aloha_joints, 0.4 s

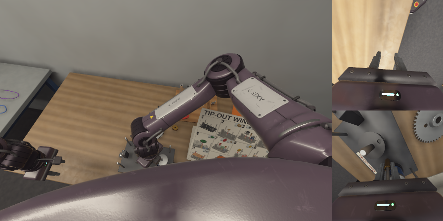R joints 74 1 -121 99 -61 -21 145, 273 28 909, 0 0 -100, 67 -74 0, 17. L joints 74 91 -111 114 -55 -14 4, 295 416 962, 0 0 -100, -97 26 0, 39. Torso joints 920. Base. Head -10 60. Camera 121 -8 1614, 49 -9 -87, -17 -98 0
[1.287, 1.582, -1.943, 1.987, -0.951, -0.248, 0.063, 0.35, 1.286, 0.019, -2.120, 1.724, -1.060, -0.368, 2.526, 0.15, 0.920, 0.000, 0.000, 0.000, -0.174, 1.047]

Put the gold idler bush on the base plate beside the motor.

[1.286, 1.581, -1.943, 1.986, -0.951, -0.247, 0.063, 0.35, 1.294, 0.007, -2.138, 1.717, -1.044, -0.357, 2.530, 0.29, 0.920, 0.000, 0.000, 0.000, -0.174, 1.047]
